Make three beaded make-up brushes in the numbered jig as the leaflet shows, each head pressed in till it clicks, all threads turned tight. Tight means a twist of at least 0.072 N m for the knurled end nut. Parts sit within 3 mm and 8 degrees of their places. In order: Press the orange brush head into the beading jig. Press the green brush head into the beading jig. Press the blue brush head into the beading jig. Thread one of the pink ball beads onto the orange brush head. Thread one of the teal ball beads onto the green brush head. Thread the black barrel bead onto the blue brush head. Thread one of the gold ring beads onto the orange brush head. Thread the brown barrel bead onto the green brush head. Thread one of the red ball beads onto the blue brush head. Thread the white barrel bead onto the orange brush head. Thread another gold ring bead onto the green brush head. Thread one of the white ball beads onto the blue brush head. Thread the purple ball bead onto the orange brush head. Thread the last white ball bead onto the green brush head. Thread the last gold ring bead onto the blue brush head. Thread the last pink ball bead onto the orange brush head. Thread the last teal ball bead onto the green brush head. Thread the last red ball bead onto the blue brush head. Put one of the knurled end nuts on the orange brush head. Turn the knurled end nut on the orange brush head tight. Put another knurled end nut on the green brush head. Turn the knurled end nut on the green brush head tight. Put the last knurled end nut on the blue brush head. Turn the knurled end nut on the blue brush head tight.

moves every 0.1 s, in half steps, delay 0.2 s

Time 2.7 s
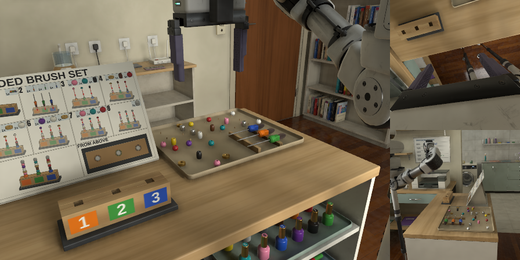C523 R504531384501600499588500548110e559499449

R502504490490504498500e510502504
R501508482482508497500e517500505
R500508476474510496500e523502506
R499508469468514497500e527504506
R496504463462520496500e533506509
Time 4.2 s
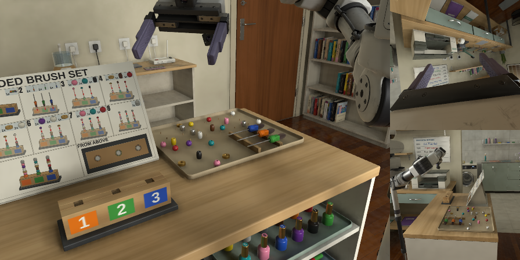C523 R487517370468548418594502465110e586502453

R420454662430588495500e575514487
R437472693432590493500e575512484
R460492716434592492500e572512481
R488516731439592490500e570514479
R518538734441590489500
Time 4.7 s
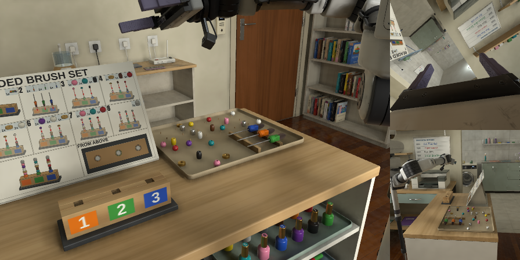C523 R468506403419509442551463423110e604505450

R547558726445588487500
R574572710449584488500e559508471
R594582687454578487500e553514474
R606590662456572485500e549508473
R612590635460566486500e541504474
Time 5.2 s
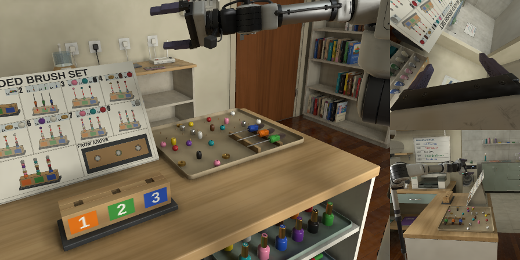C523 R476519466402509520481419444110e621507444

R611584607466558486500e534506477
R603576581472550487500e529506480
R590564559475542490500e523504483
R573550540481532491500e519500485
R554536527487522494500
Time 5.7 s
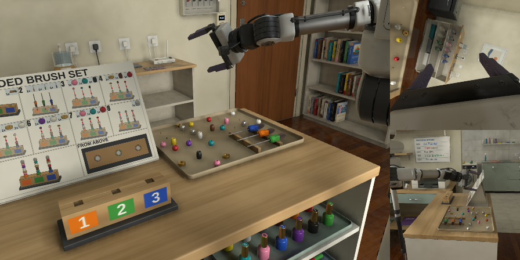C523 R503541496426533558453413490110e632510438

R532522515493512495500
R513510506496506497500
hold
hold
hold
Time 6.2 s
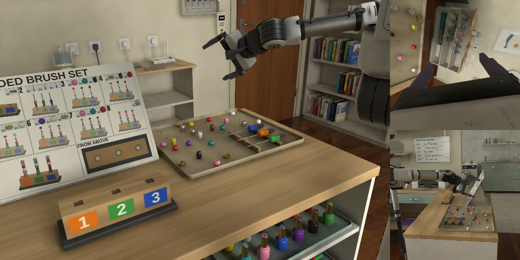C523 R512548501436542565449414505110e635510435

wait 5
E507500
E529500
E560499
E587499
E596499
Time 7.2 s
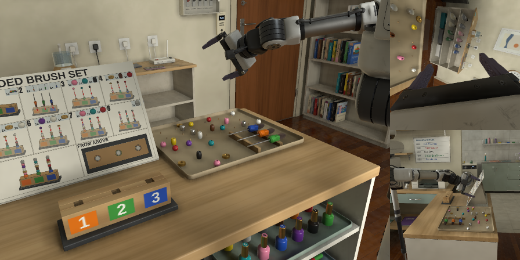C523 R512547501436542565449414505110e635510435

E582499
hold
hold
hold
hold
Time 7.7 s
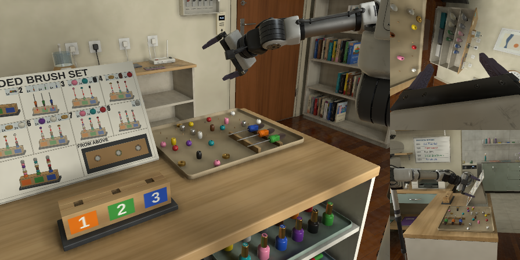C523 R512547501436542565449414505110e635510435

hold
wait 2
R502506497498504496460
R510512493496508492460
R517524487493516485460e491492506
R525534483490522480460e485502514
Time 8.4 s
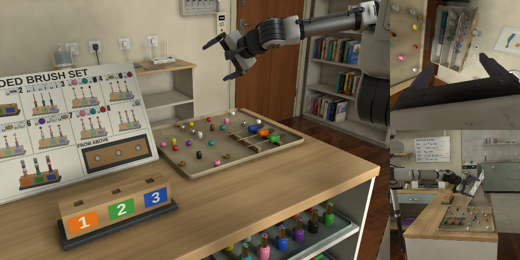C523 R513548500438544566447415507109e635509435

R527540480488524476460e481506519
R530540480489524475460e479504519
R529540477487526473471e470492520
R531538475487526473500e463492523
R532538476489526475500e464504526
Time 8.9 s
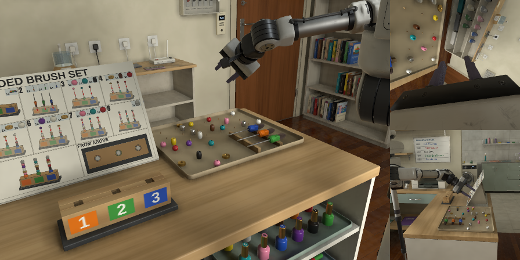C523 R519557497459558570436427523044e631509438

R531538478489526475500e461504526
R529538477487526473500e459508529
R529536477487526473500e457516531
R531538475489526475500e454514528
R531538475489526475500e453500523
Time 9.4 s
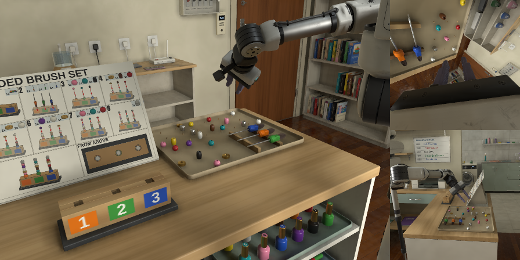C523 R527568490494573568428449548030e621509445

R529536474489526475500e450494520
R529534474486526475500e451494519
R529534474486526475500e449484515
R530532473489526475500
R530532473489526475500
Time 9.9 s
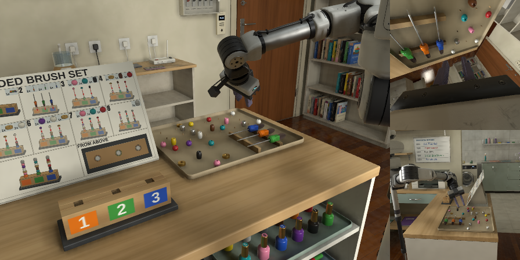C523 R536578483526578557433472568030e609511451

R527532473488526476500
R526530475488524476500e452500512
R522526477489520477500e451486506
R516518482493516485500e465490504
R510512490496510492500
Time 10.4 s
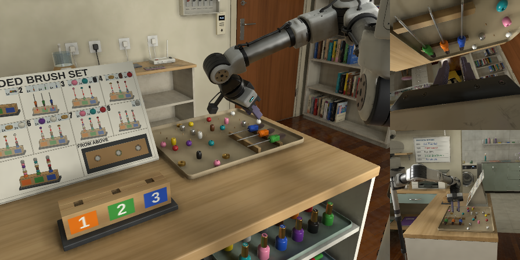C523 R543587476555573541446494584030e597511454

R506506495498506496500
hold
hold
hold
hold
hold
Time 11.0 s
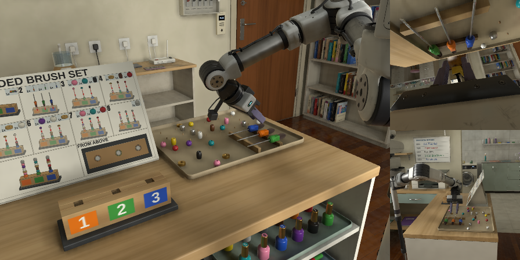C523 R545589474561571535451500587030e592510455

hold
R503532500e490506503
R507562500e479506505
R507568500e478512506
R502554501
R500532500
R500514500
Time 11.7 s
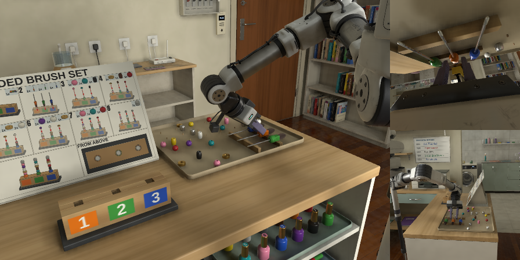C523 R546600474562571535451500587030e589512456

R500504500
hold
hold
R500500500500500500479
hold
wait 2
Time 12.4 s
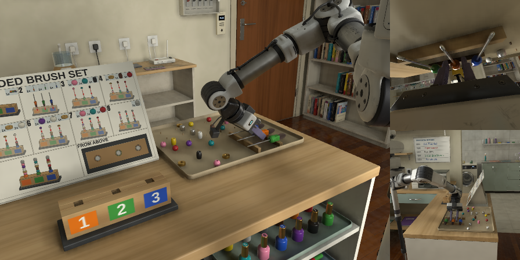C523 R546603474562571535451500587030e588514457

hold
hold
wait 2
R498482499
R496466495
R484454481501506508500
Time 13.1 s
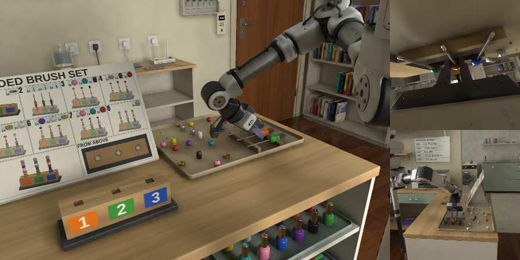C523 R546603474562571535451500587021e588514457

R469452465505512516500
R452460450508516523500e494482495
R441474439507520528500e484490498
R435482433507522530500
R435484433509522532500
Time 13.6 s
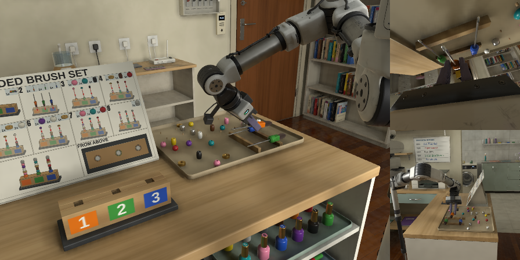C523 R540593467556576533458492590021e589509455

R437482434509522532500
R436482435509522532500e474498501
R436482435507522530500e468494499
R434482434509522529500
R434480434509522532500
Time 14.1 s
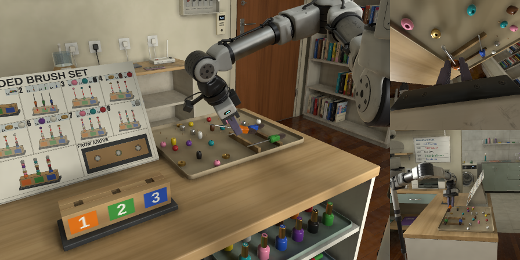C523 R524587449540587529482477596021e584509456

R436480435509520532500
R435480437509520532500e456490495
R435480437509522532500e452484492
R435478437509522532500
R435478437509522532500
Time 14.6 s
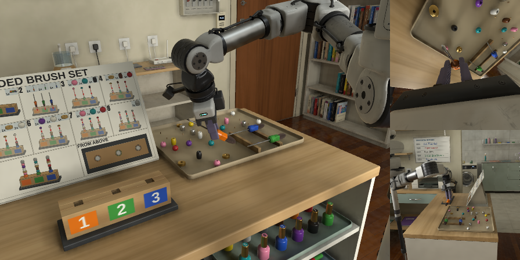C523 R507582432521593530509468594021e573508455

R435478437509520532500
R433480436509520532500
R432482437509522532500e432482475
R432484440509522532500e429488472
R432486440508522533500e424518479
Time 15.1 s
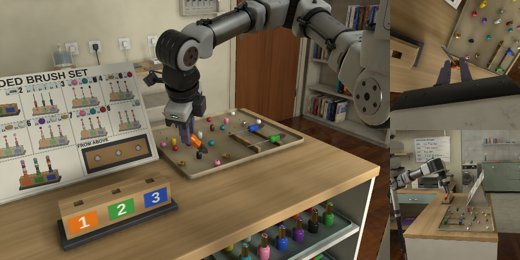C523 R490576415501594535537467587021e557505451

R429488441508520533500e419526475
R428492442509520532500e418510462
R428494442509522532500e418498452
R427494441508522533500e420498446
R427496444508522533500e423502443
